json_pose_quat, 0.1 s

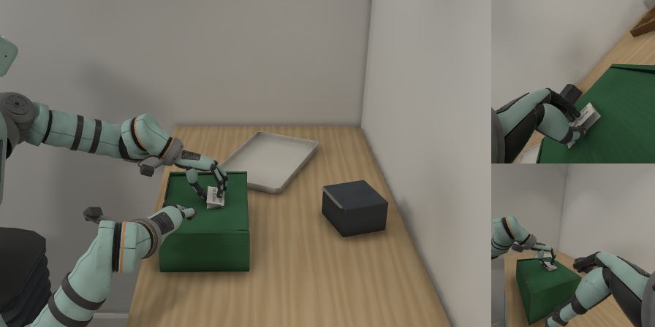R 529 -153 1033, -18 72 -68, 77 53 36, 81, tips 13 -11 103, 18 89 104, 3 90 105. L 590 96 970, 31 2 -95, -95 -5 -31, 18, tips 12 -24 104, 18 -54 106, 3 -56 106. Base. Camera 724 -1119 1627, -4 90 -43, 100 5 0
{"right": {"position": [0.529, -0.153, 1.033], "rotation": [0.245, -0.366, -0.839, -0.319], "gripper": 0.081, "thumb": [0.013, -0.011, 0.103], "index": [0.018, 0.089, 0.104], "middle": [0.003, 0.090, 0.105]}, "left": {"position": [0.590, 0.096, 0.970], "rotation": [0.113, -0.718, 0.678, -0.106], "gripper": 0.018, "thumb": [0.012, -0.024, 0.104], "index": [0.018, -0.054, 0.106], "middle": [0.003, -0.056, 0.106]}, "base": [0.000, 0.000, 0.000]}

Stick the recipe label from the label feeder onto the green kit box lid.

{"right": {"thumb": [0.013, -0.012, 0.103], "index": [0.018, 0.089, 0.105]}, "left": {"position": [0.573, 0.094, 0.969], "rotation": [0.112, -0.719, 0.678, -0.104], "thumb": [0.013, -0.023, 0.105], "index": [0.018, -0.053, 0.105], "middle": [0.003, -0.054, 0.105]}}
